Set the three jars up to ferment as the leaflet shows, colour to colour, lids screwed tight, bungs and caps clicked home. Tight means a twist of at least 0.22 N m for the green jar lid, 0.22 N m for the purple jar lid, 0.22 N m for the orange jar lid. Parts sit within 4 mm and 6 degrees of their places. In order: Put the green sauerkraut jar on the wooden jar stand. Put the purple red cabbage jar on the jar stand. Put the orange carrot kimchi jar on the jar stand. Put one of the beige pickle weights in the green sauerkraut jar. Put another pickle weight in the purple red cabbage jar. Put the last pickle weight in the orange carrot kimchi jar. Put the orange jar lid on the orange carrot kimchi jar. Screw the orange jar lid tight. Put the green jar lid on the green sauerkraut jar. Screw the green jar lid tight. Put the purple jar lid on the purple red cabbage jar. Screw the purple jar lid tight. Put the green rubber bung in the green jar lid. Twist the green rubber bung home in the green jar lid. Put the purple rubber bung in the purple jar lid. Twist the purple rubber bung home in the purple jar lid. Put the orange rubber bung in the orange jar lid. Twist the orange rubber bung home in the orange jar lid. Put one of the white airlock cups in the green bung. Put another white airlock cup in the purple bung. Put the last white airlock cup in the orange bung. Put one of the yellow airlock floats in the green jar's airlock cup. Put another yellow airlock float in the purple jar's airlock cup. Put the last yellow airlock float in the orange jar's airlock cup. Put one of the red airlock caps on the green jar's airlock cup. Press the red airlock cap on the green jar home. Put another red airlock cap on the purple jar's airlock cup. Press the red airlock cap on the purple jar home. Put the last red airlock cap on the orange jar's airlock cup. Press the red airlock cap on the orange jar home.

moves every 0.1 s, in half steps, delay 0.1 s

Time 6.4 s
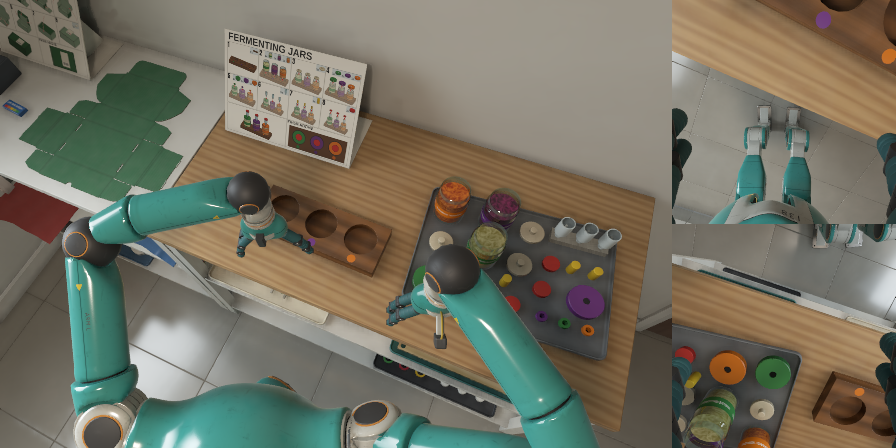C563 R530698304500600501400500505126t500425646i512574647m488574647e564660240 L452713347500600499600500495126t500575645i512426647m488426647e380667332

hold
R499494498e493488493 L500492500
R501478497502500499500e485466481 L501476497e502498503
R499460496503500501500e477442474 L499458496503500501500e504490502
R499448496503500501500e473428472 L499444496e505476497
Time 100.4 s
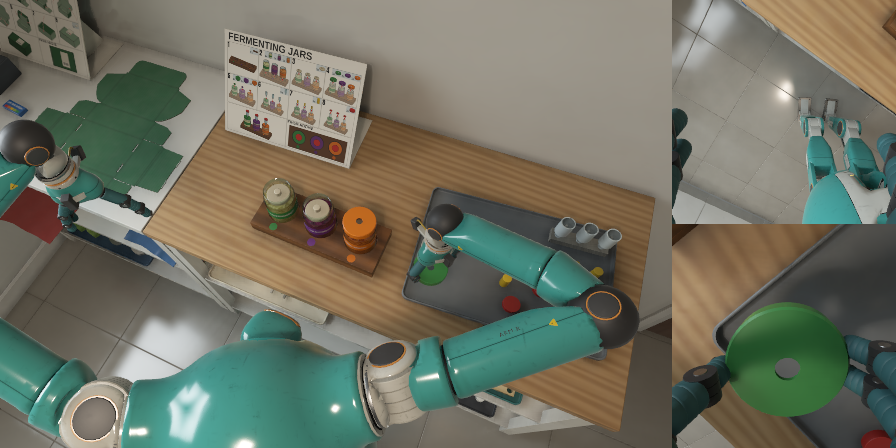C563 R538739347500600501578500563072t500457645i512546646m488545646e587664295 L374682352500600499599500511126t500575645i512426647m488426647e329649300

R432434539500462500500
R422450546500462500500
R415462549499462498500
R411472551499464498500
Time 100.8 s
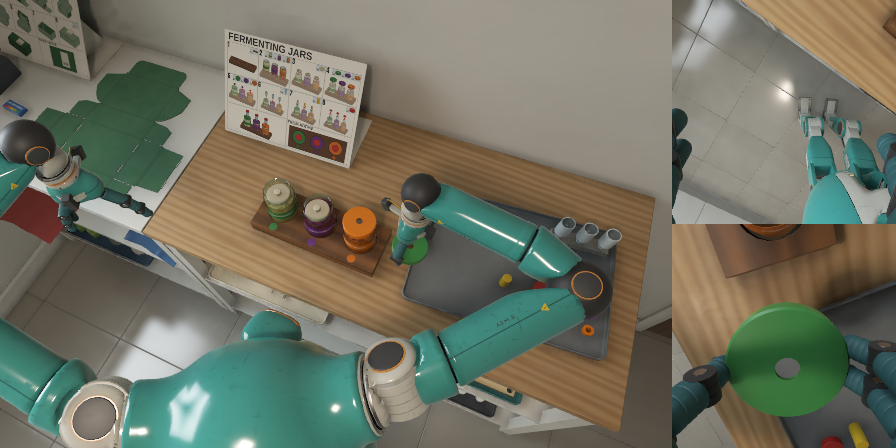C563 R522726356499600500557500582072t500457645i512546646m488545646e581675315 L374682352500600499599500511126t500575645i512426647m488426647e329649300

R408478550500464500500
R408480550501462502500e426518592
R410478549500462500500e423492581
R411478551502462499500e419482571
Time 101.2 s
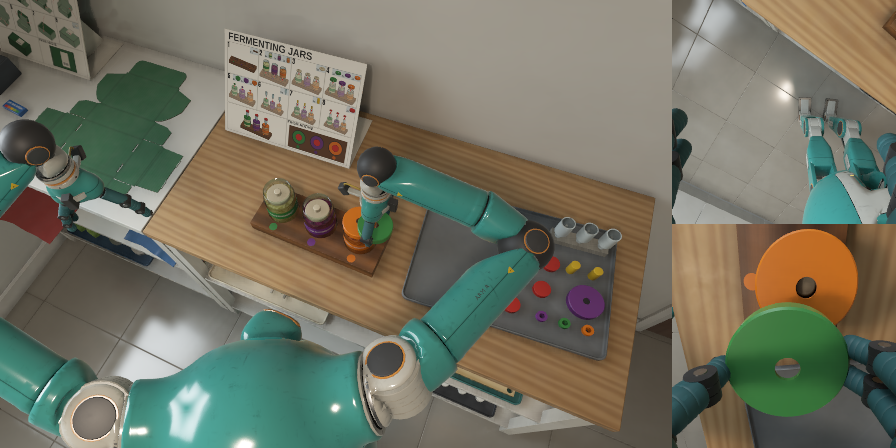C563 R503721367500600499532501595072t500457645i512546646m488545646e565679336 L374682353500600499599500511126t500575645i512426647m488426647e329650300

R409476552503462501500e418474561
R408480550501462502500e413478554
R410480549500464500500e412474548
R410478549500464500500e409470541
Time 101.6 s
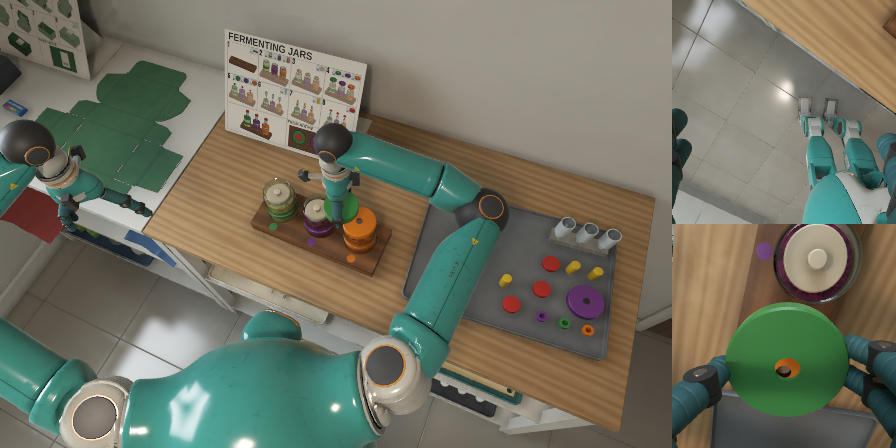C563 R484716378500600499505501600072t500457645i512546646m488545646e546673348 L374682352500600499599500511126t500575645i512426647m488426647e329649300

R408480550503462501500e406478535
R408476550503462501500e403484528
R410480549501464502500
R411490551501464502500
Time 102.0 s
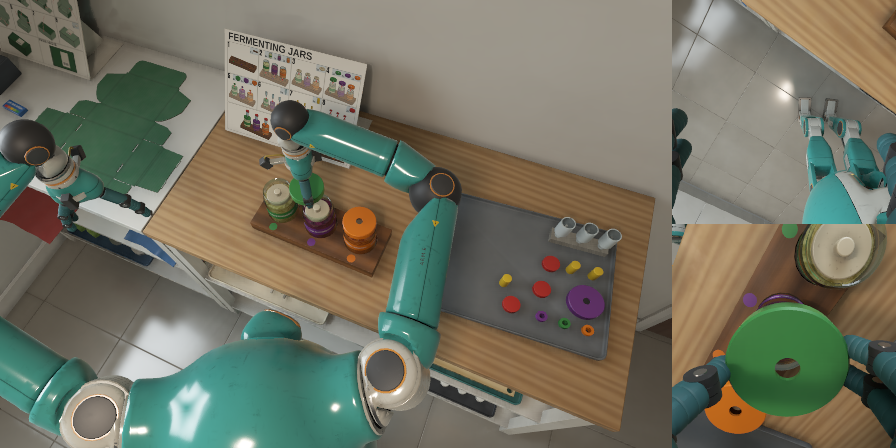C563 R464712388500600499477501597072t500457645i512546646m488545646e525669355 L374682352500600499599500511126t500575645i512426647m488426647e329650300

R414504547503462501500
R437534534503464501500
R462560522503470501500
R485560511501482502500
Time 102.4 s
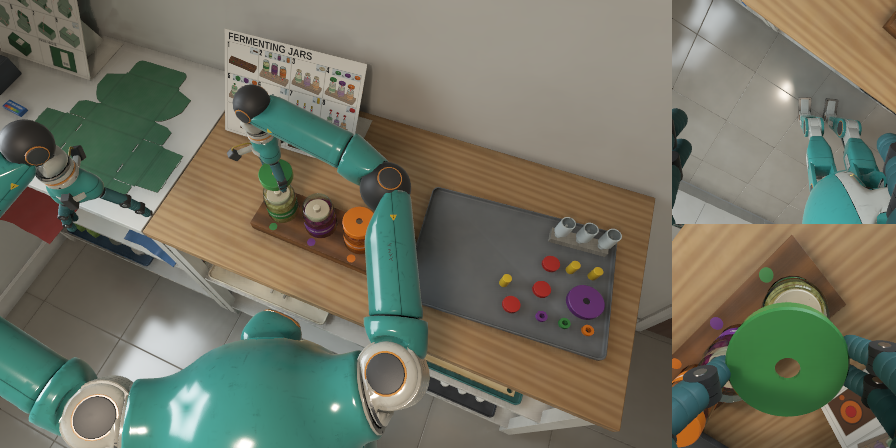C563 R449716397500600499452501588072t500457645i512546646m488545646e508672356 L373682352500600499599500511126t500575645i512426647m488426647e329650300

R497542504
R500522500502498499500
hold
hold
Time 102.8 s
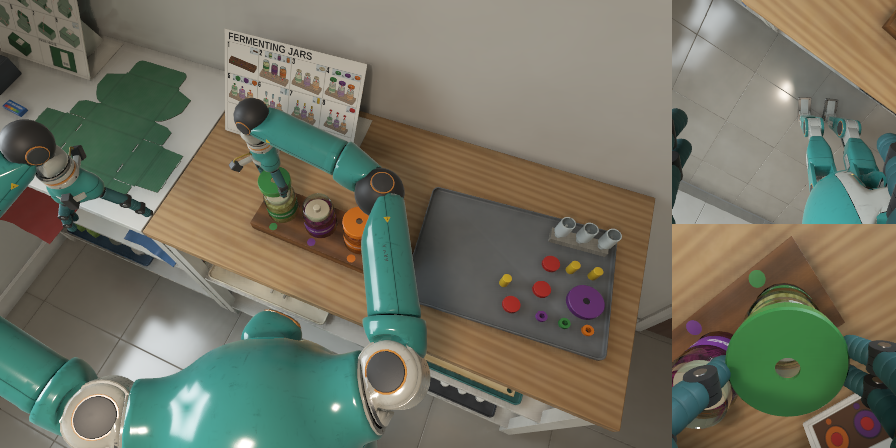C563 R447724398500600500447500585072t500457645i512546646m488545646e508675357 L374682353500600499599500511126t500575645i512426647m488426647e329650300

hold
R501512497
R500524496
R501532497
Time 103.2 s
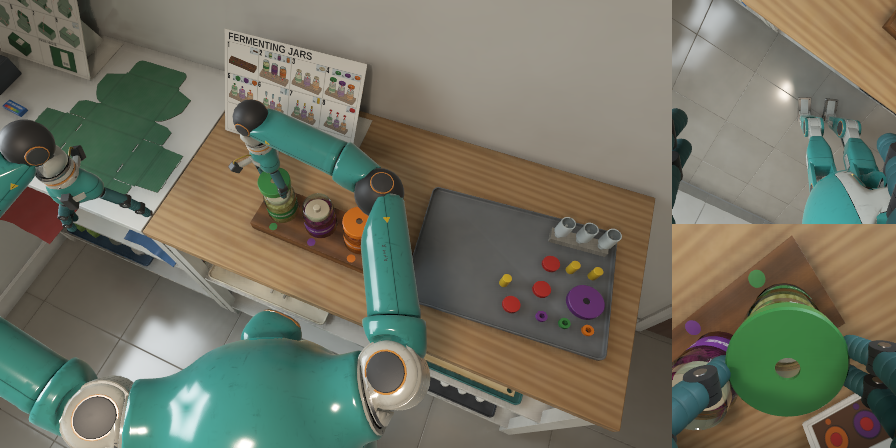C563 R447725398500600500447500585072t500457645i512546646m488545646e509676357 L374682352500600499599500511126t500575645i512426647m488426647e329650300

R500532500
R500528500
R500520500
R500512500
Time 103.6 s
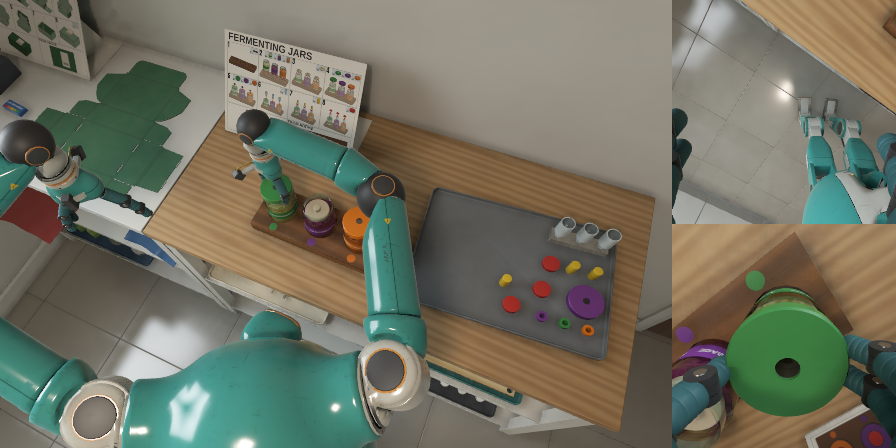C563 R447731397500600500447500585072t500457645i512546646m488545646e509679357 L374682353500600499599500511126t500575645i512426647m488426647e329650300

hold
hold
R500502500498500501500
hold
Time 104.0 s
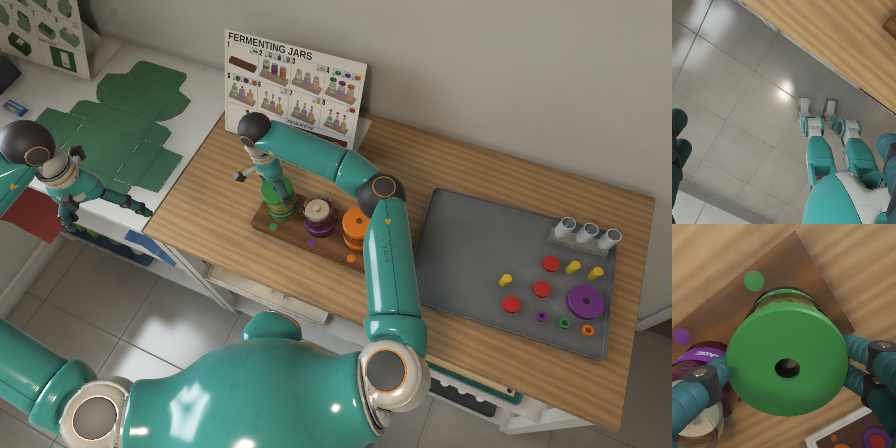C563 R447732397500600500447500585072t500457645i512546646m488545646e510680357 L374682352500600499599500511126t500575645i512426647m488426647e329650300

R500504500500504500500
R500506500500526500500
R497508499500552500500
R497510499500572500500
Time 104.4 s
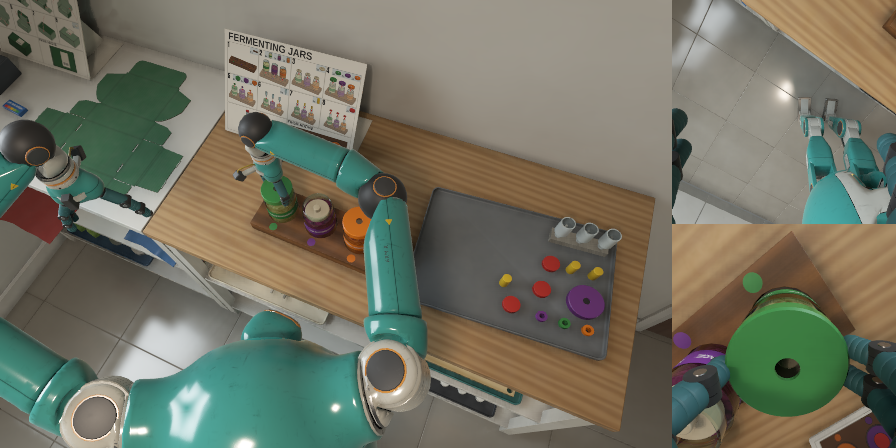C563 R447732397499600500458499591072t500457645i512546646m488545646e510680357 L374682352500600499599500511126t500575645i512426647m488426647e329650300

R498512501499586498500
R498512501499592498500
R498512501500592500500
R498512501500592500500
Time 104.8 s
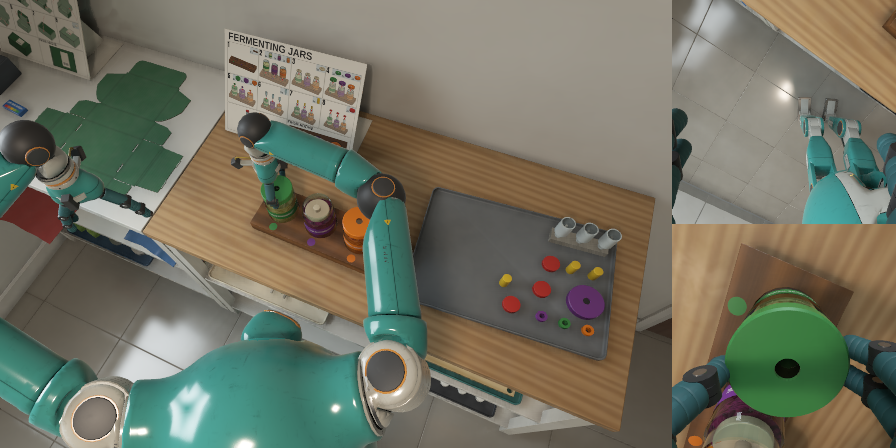C563 R447732397500600500519500598072t500457645i512546646m488545646e509680357 L374682352500600499599500511126t500575645i512426647m488426647e329650300

R499512503500592500500
R499512503500592500500
R499512503500594500500
R499512503500594500500
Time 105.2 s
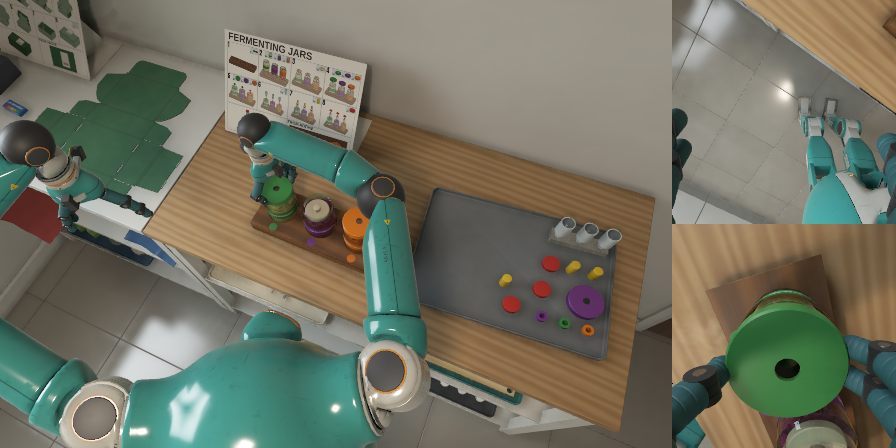C563 R447732397499600501575500566072t500457645i512546646m488545646e509680357 L374682352500600499599500511126t500575645i512426647m488426647e329650300

R499512503499594498500
R500512504497592499500
R500512504500592500500
R502512504500592500500
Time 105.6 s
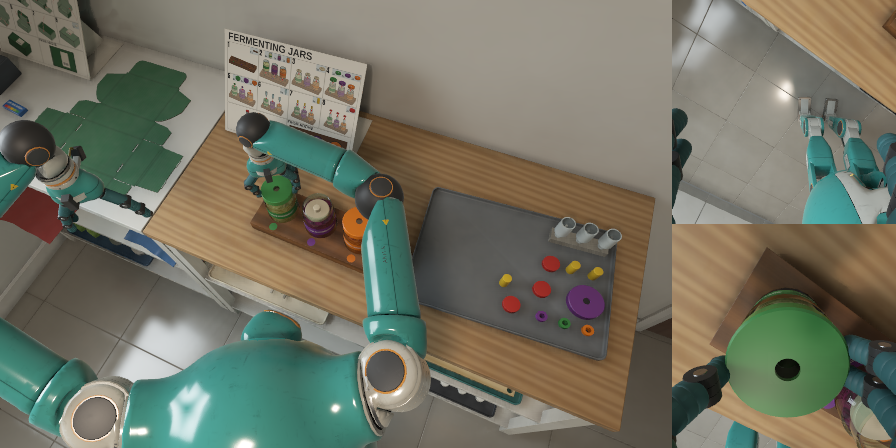C563 R446733398500600500600500504072t500457645i512546646m488545646e508680357 L374682352500600499599500511126t500575645i512426647m488426647e329650300

R502512504500592500500
R502510504500594500500
R502512504500592500500
R504512503500592500500
